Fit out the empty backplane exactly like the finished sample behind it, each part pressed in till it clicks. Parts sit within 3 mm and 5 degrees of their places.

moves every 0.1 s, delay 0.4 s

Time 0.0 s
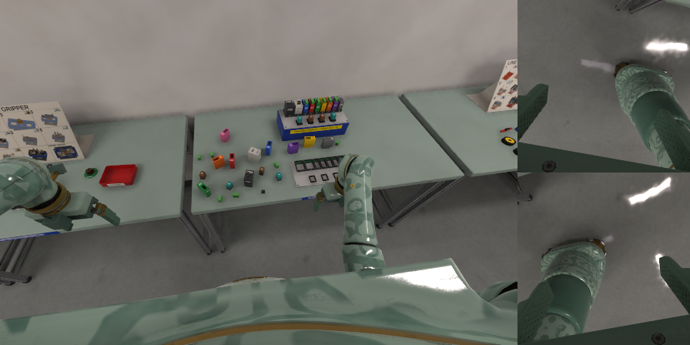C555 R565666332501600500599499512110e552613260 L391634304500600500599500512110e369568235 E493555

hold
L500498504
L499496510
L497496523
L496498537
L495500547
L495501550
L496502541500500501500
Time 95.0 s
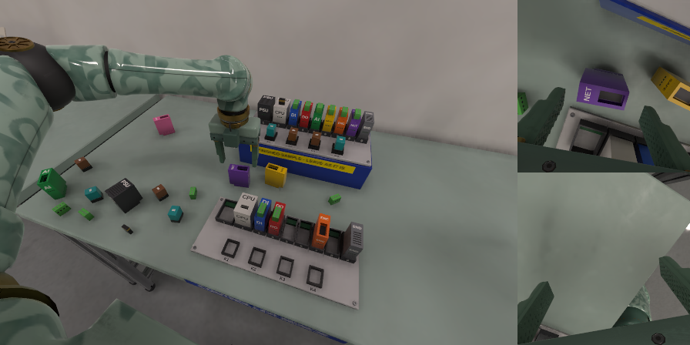C547 R644560273500600500539500408110e633527206 L487598354501600499598499482078e421530327 E522547

L500506500
L500513500
L499520500
L499522500
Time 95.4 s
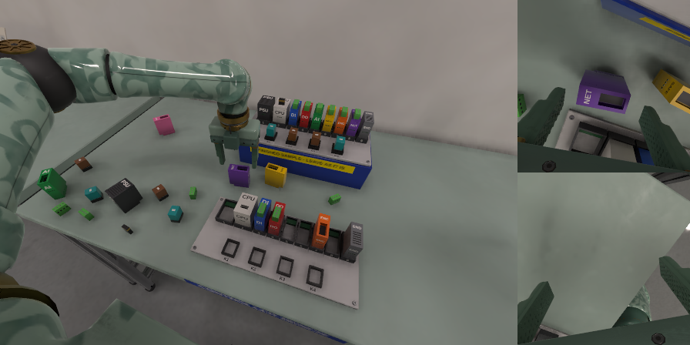C547 R644560273500600500539500408110e633527206 L487599354500600500598500483078e420531327 E522547

L500519499
L500512499500500500460
L500505500500500500460
L500502500500500500460
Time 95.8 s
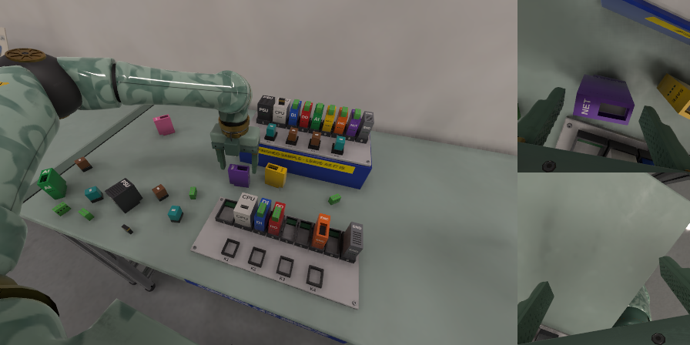C547 R644560273500600500539500408110e633527206 L486605354500600500598500482078e421534328 E522547

L500501500500500500490
L500501499500500500490
L500501499500500500490
L500500499
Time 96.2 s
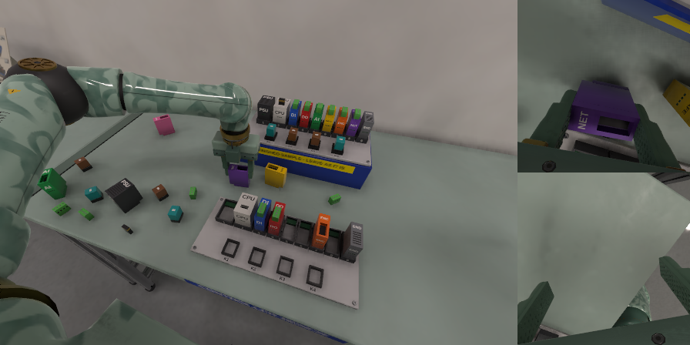C546 R644560273500600500539500408110e633527206 L487610355500600500598500483056e421537328 E522547

L500495500
L500486499500501500500
L503470496500504500500
L509457492500508500500
L520457483500517500500
L531464474500526500500
L538473468500533500500
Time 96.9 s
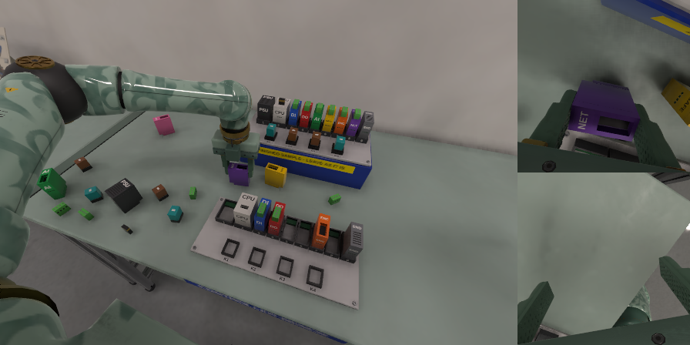C547 R644560273500600500539500408110e633527206 L487607354500600500598500482056e421536328 E522547

L541482465500536500500
L543489463500537500500
L544493462500538500500
L544495462500538500500
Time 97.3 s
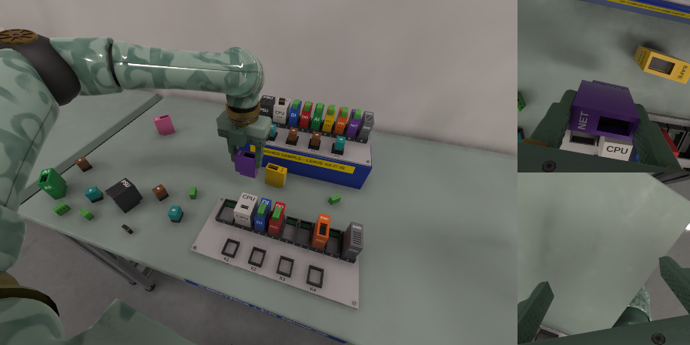C547 R644560273500600500539500408110e633527206 L494591348501600500591500459056e425528328 E522547

L544495462499538500500
L544496462499538499500
L544497463500538499500
L542499464500537499500
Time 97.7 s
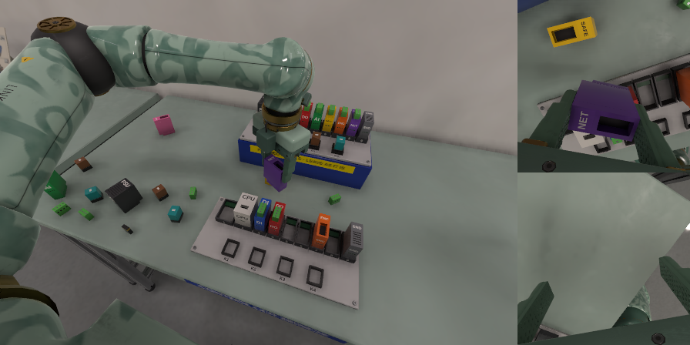C547 R644560273500600500539500408110e633527206 L512585333500600501557501418056e440526330 E522547

L538502467500533499500
L527506476500523499500
L514508488500512499500
L504506496
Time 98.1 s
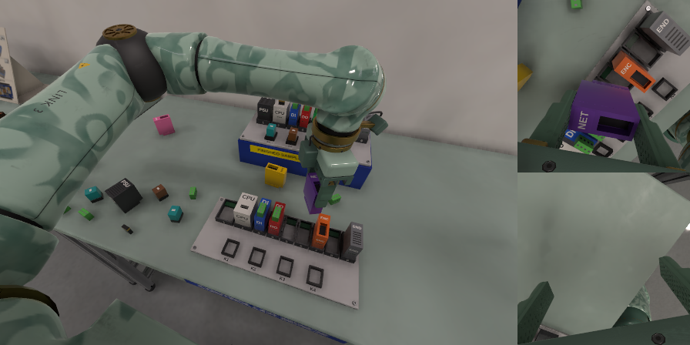C547 R644560273500600500539500408110e633527206 L531584317500600500504500400056e460528329 E522547

hold
hold
hold
L499506500501500501500
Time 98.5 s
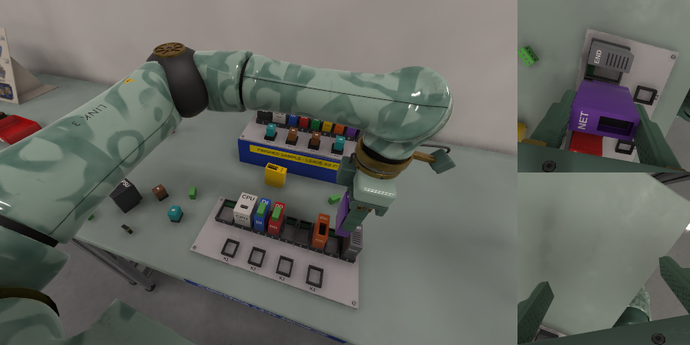C546 R644560273500600500539500408110e633527206 L543586307500600500469500405056e473532325 E522547

L499513500
L499524500
L500531500e501526500
L499528500
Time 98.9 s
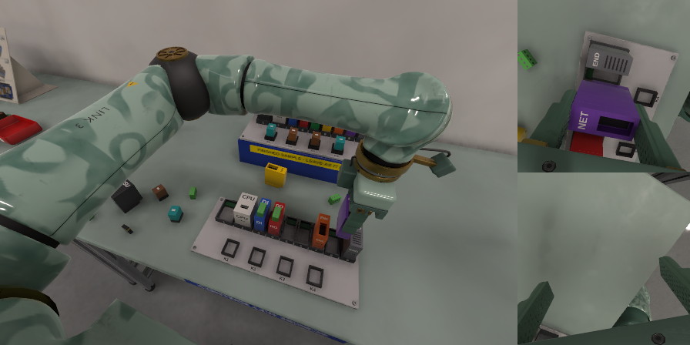C547 R644560273500600500539500408110e633527206 L543587306500600500468500405056e473533325 E522547

L499519500
L499509499
hold
hold
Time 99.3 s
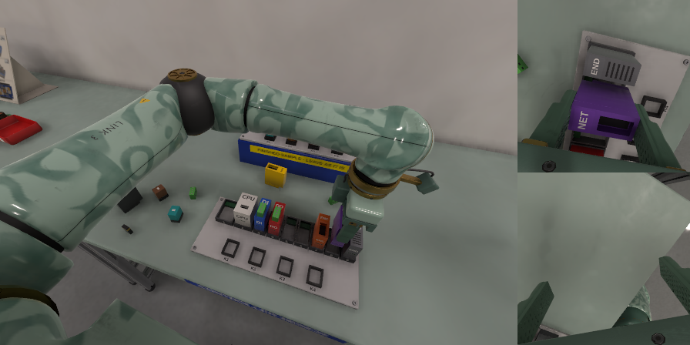C547 R644561273500600500539500408110e633527206 L543598307499600500468500405056e474539325 E522547

L500499500
L500500500
L500502500
L500505499500499500500
L500507499
L500509500
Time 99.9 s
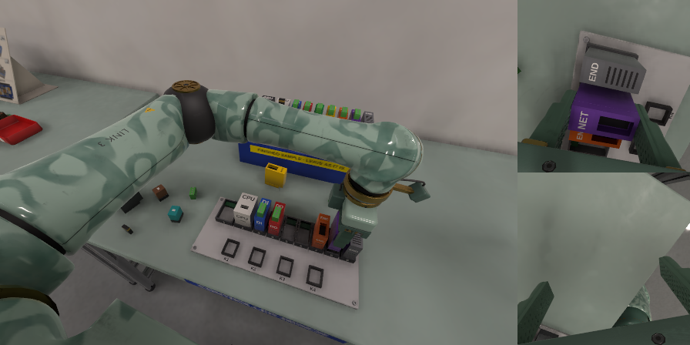C547 R644561273500600500539500408110e633527206 L543602307499600501468500405056e474544325 E522547

L500510500
L500510500
L500511500
L500511500
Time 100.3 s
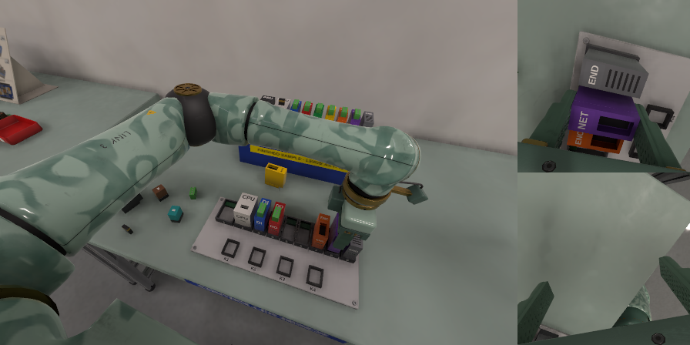C547 R644561273500600500539500408110e633527206 L543604307499600501469500405056e474545325 E522547

hold
L500507500
hold
hold
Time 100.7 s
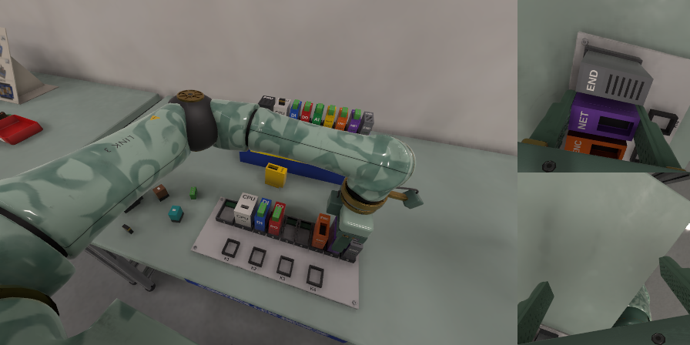C546 R644561274500600500539500408110e633527206 L544607307499600501469500405056e474547325 E522547

L500502500
L500498500
L500497500
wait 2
L500497500500500500512
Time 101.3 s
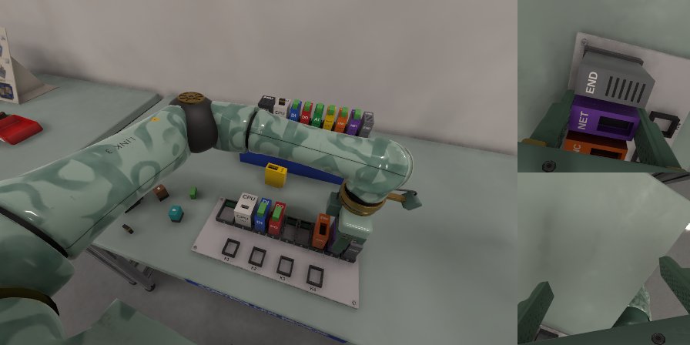C546 R644561274500600500539500408110e633527206 L544608307499600501469500405056e474548325 E522547

hold
hold
hold
L499497499
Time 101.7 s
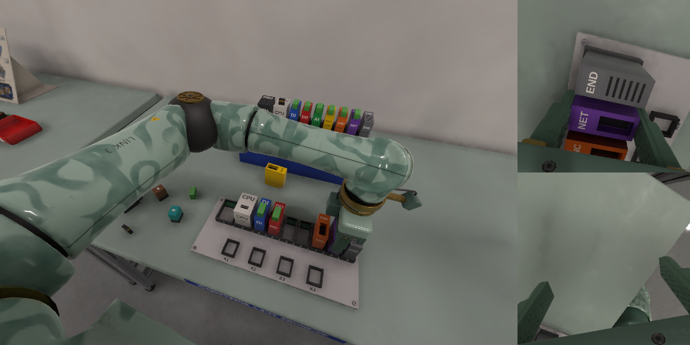C547 R644560273500600500539500408110e633527206 L543608307499600500469500405056e474548324 E522547

L499491499
L499481500
L500470500
L495469508500508500500
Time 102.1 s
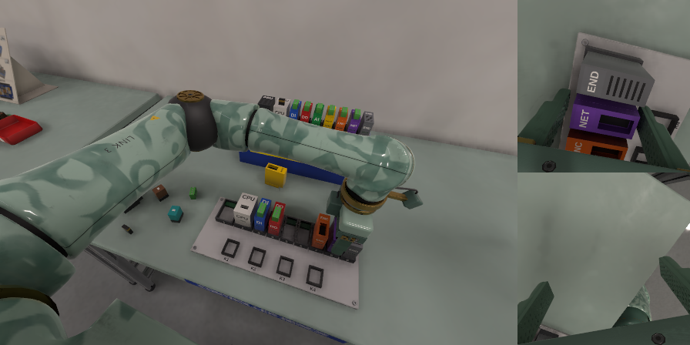C547 R644561273500600500539500408110e633527206 L543607307499600500469500405068e474547325 E522547

L486480522500523500500
L478492534500533500507
L475499537500537500500e472519508
L475502537500538500503
